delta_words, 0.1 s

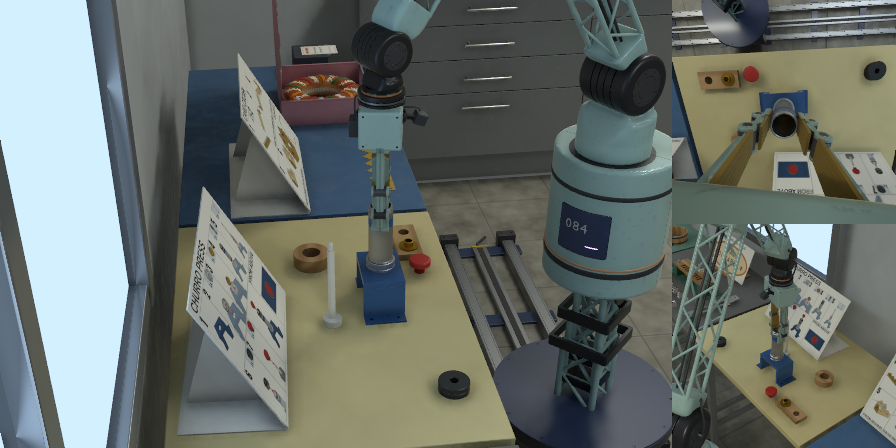R 73 944 1669, 0 100 0, -8 0 -100, 48. Base. Camera 1993, -1 50 87, 100 2 0

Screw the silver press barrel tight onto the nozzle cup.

R cw 20 close 10 B500500500
